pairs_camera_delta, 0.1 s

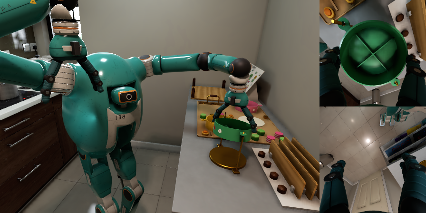R -234 -41 537, -3 93 36, 66 -25 71, 126, tips 0 -75 146, 12 74 147, -12 74 147. L 303 73 809, 4 92 40, 75 24 -62, 126, tips 0 83 141, 12 -78 144, -12 -79 143. Base. Camera 519, 3 -93 -36

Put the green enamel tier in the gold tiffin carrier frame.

R: position x=+0 y=+0 z=+0 | L: position x=+0 y=-5 z=-2 thumb thumb_x=+0 thumb_y=-29 thumb_z=+10 index index_x=+0 index_y=+22 index_z=+7 middle middle_x=+0 middle_y=+23 middle_z=+7 | base forward=+0 left=+0 turn_left=+0.0
